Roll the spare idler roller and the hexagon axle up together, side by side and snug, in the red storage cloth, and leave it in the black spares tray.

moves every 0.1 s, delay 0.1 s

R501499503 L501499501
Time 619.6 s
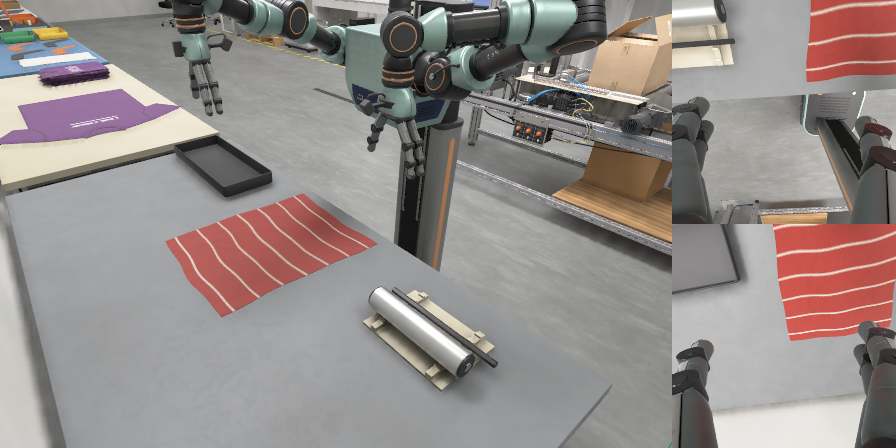C533 R426575498500600500552500414126t500425646i512574647m488574647e470539560 L532592453500600500448500586126t500575645i512426647m488426647e611530460

B496503497
B485509488
B471517477
B460524468
B457527465
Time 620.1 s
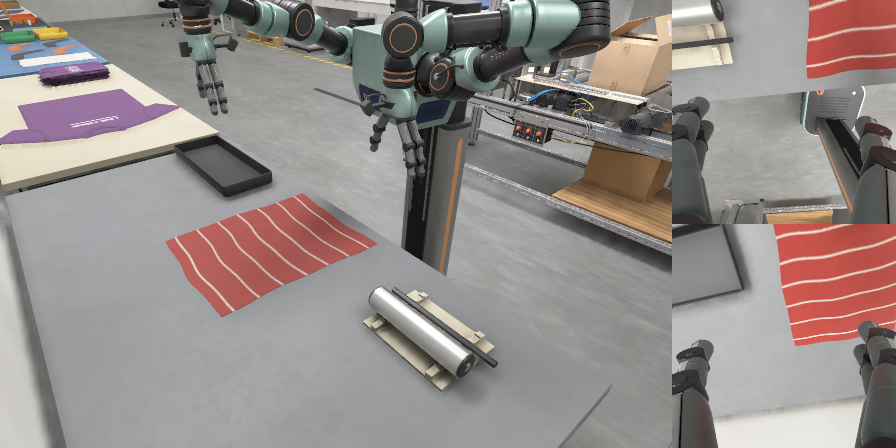C533 R432575506501600500546500411126t500425646i512574647m488574647e481539566 L535592455500600500454500589126t500575645i512426647m488426647e616532457

L504499501 B459526467
R499503502 B466521473
B479513483
hold
hold
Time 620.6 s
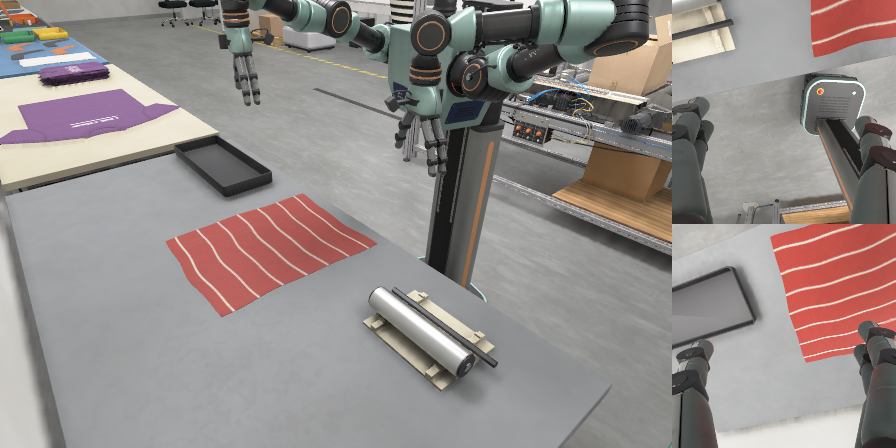C533 R446575516500600500539500408126t500425646i512574647m488574647e497540571 L545592456500600500461500592126t500575645i512426647m488426647e623529453

hold
hold
hold
hold
hold
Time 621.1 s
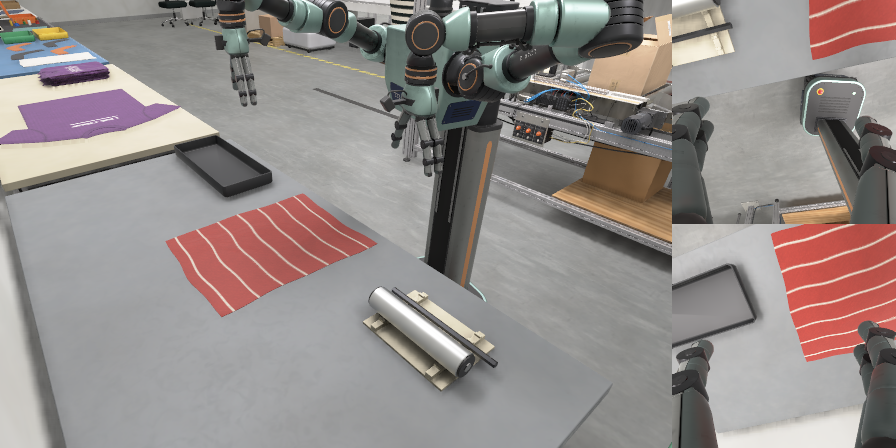C533 R445575515500600500539500408126t500425646i512574647m488574647e497540571 L543592456500600500461500592126t500575645i512426647m488426647e623530452

hold
hold
hold
R503498502 L502498501
R503494502e500497500 L502494501e499495500
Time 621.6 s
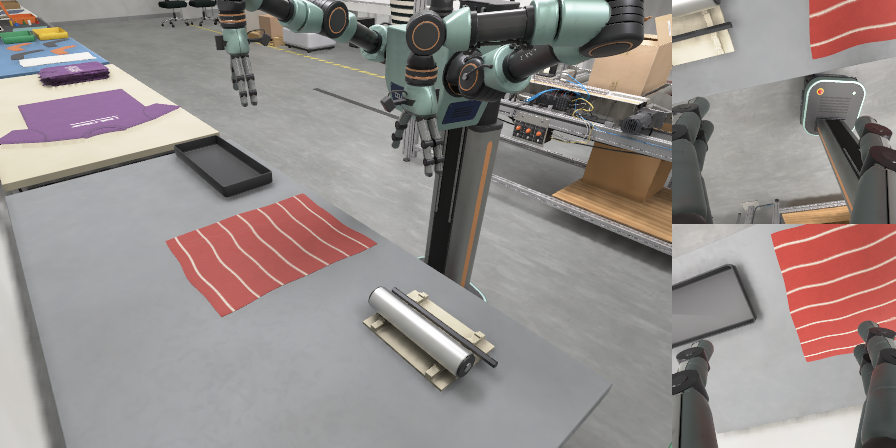C533 R444575515500600500539500408126t500425646i512574647m488574647e497540571 L543592456500600500461500592126t500575645i512426647m488426647e623530453

R502489503e499490500 L501488502e499488500
R501483503e499484500 L500483502e498482500
R501478503e498484499 L500478502e498477501
R501474503e497485499 L501473501e499472503
R502473502e498483499 L501472501e499472504
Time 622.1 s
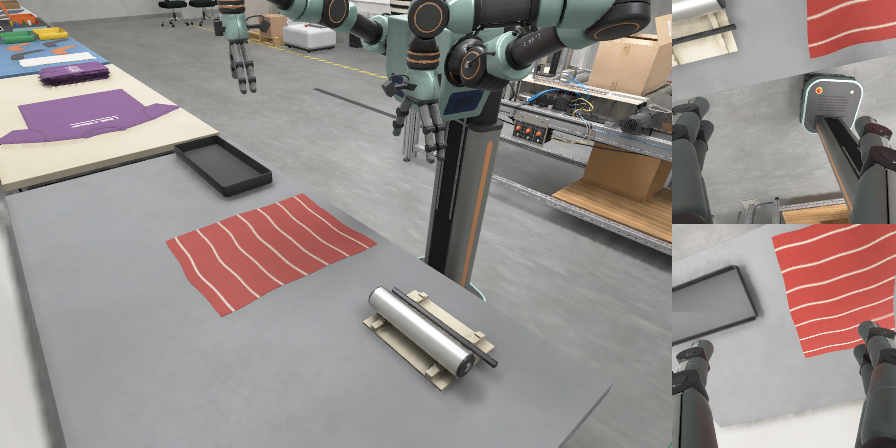C533 R445567515500600500539500408126t500425646i512574647m488574647e497533571 L543584456500600500461500592126t500575645i512426647m488426647e623523453

R502474502e499479500 L501473501e499473503
R502476502e500479500 L501476502e499475501
R501477502e500478500 L501477502e499476500
R501476502e500478500 L501476501e499476501
R501477503e500478500 L501477501e499477500
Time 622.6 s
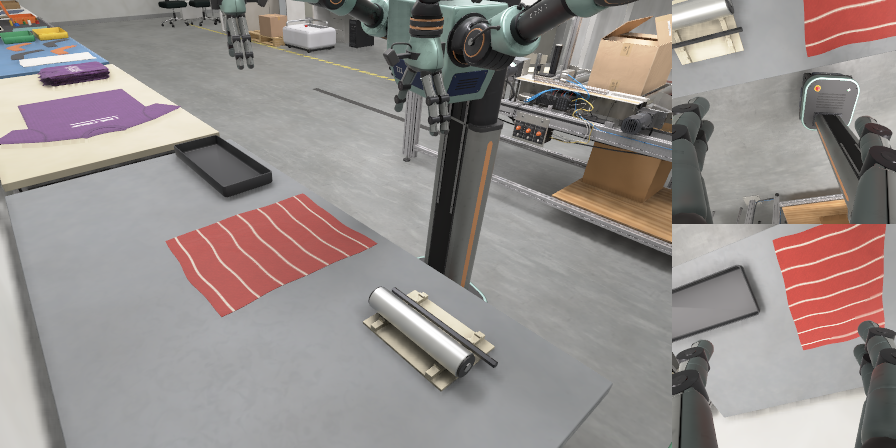C533 R445552515500600500539500408126t500425646i512574647m488574647e496520571 L543569456500600500461500592126t500575645i512426647m488426647e623506454

R501477503e500478500 L501476502e499477500
R501477503e500477500 L501476502e499476500
R502476502e500477500 L501476502e499476501
R502476502e500478500 L501476501e499476501
R502477502e500478500 L501476501e499477500
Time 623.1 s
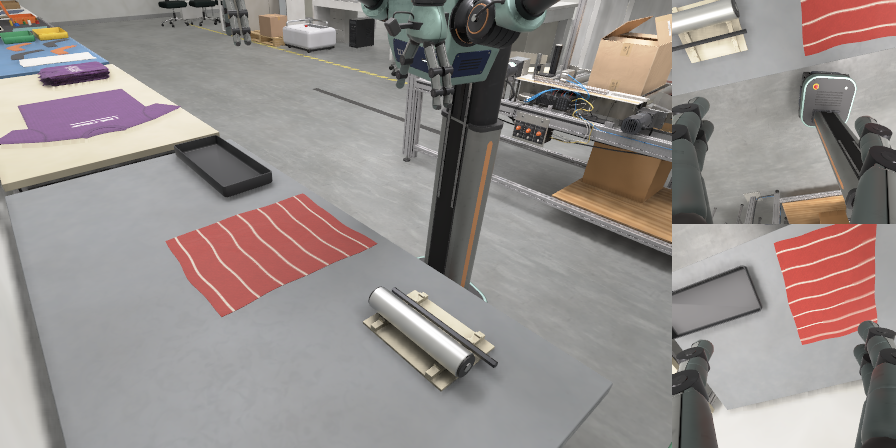C533 R445540515500600500539500408126t500425646i512574647m488574647e496510571 L543558456500600500461500592126t500575645i512426647m488426647e623497454

R501481503e500477500 L501480501e499481498
R501486503e502476501 L501486502e499487496
R502492503e502485501 L501492502e499493497
Re500495500
hold
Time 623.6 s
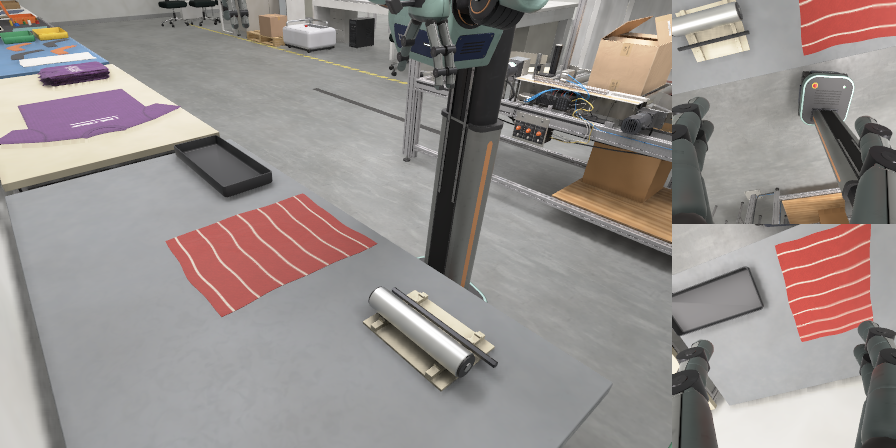C533 R445533515500600500539500408126t500425646i512574647m488574647e497498571 L543551456500600500461500592126t500575645i512426647m488426647e623488452

hold
hold
hold
L501499501
L499501503501499501500
L497503505503497502500
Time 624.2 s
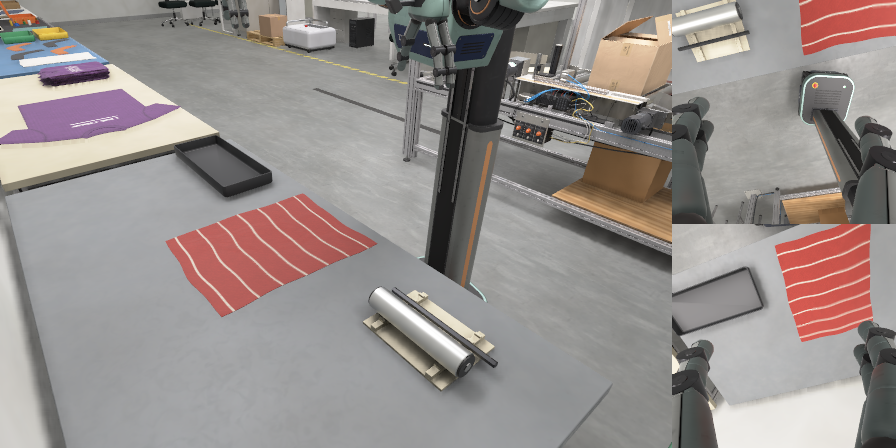C533 R445533515500600500539500408126t500425646i512574647m488574647e497497571 L543551456500600500461500592126t500575645i512426647m488426647e623488453

L494504506504495502500
L491506508506493503500
L489507510507492504500
L486509512509490504500
L484510512511488504500
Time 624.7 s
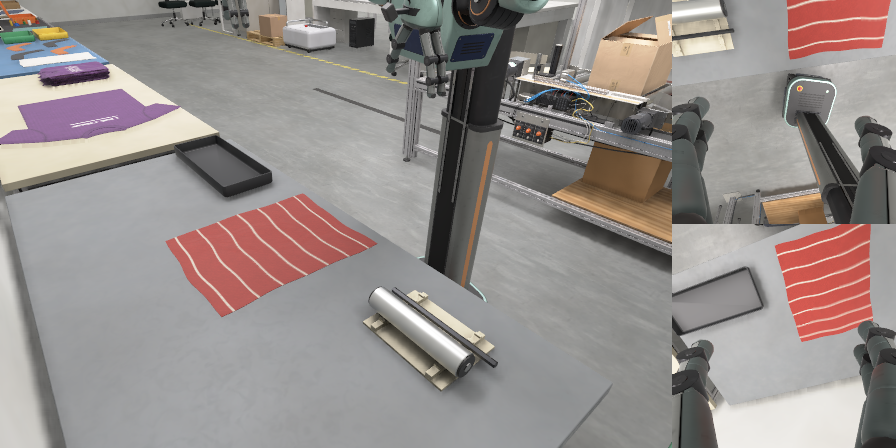C533 R445533515500600500539500408126t500425646i512574647m488574647e497497571 L538554460494599511450488586126t500575645i512426647m488426647e620490451

L483511513512486505500
L480512514513483505500
R502499502 L478512514515481504500
L476513514517479504500
L475513513518476504500
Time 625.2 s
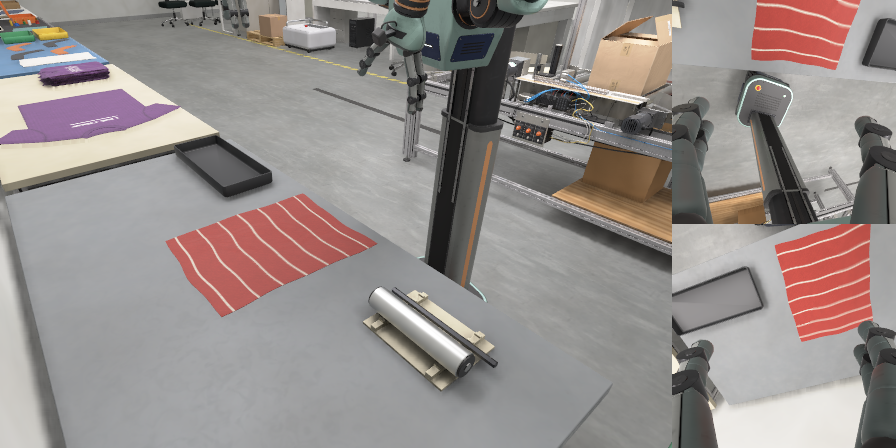C533 R445533515500600500539500408126t500425646i512574647m488574647e497498571 L526561467480593531429464561126t500575645i512426647m488426647e616494447

L474513510520473503500
Re500499500 L473513506521472501500
L473514503522469500500
L473515499523467499500
L473517494525464498500
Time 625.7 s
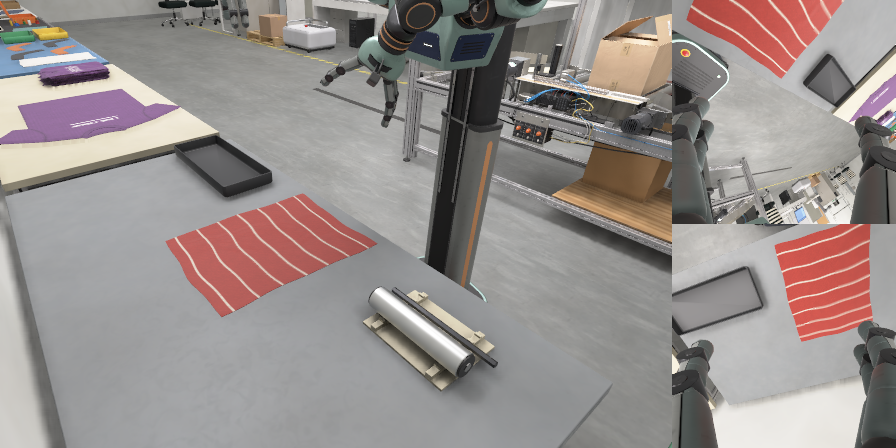C533 R445533515500600500539500408126t500425646i512574647m488574647e497498571 L512568470459579547414450508126t500575645i512426647m488426647e613500443

L474519486525462497500
L477519480524462498500
L480516475522464500500
L482512470520465502500
L483507467516466503500
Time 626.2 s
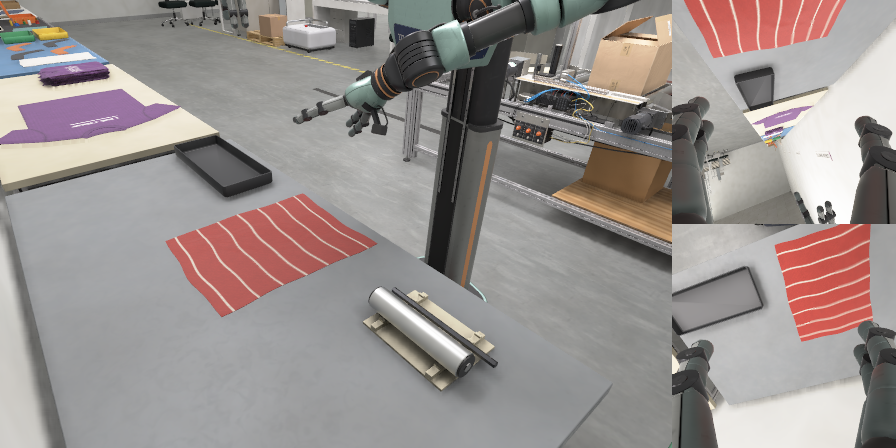C533 R445533515500600500539500408126t500425646i512574647m488574647e497498571 L497578461430559540434467432126t500575645i512426647m488426647e612512440

L485500465511468505500
L487493464507470507500
L491489465504472508500
L495487465502472507500
L501486467501474505500
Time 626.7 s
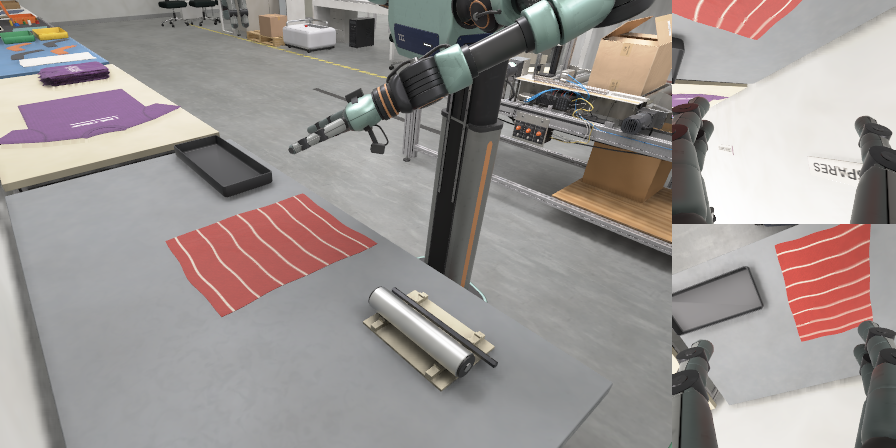C533 R445533515500600500539500408126t500425646i512574647m488574647e497498571 L488578440411545503487481403126t500575645i512426647m488426647e612515439

L506485465502473504500
L512484459505469504500
L519483451509465505500
L526486447514463506500
R502500503 L531492450519464507500
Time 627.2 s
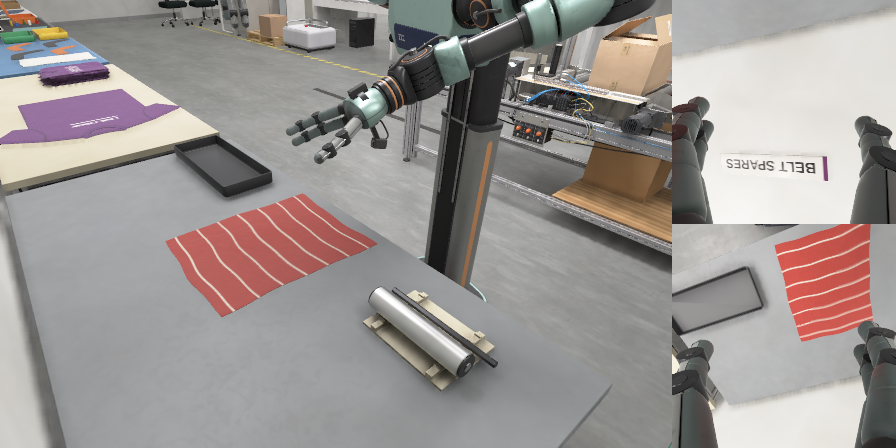C533 R445533515500600500539500408126t500425646i512574647m488574647e497498571 L492571417418539458542491410126t500575645i512426647m488426647e613515439

L533497457522466507500
L534503464524468507500
L533507474525470507500e507521501
L533512481526471507500e505524501
L534516485528471506500e502526500
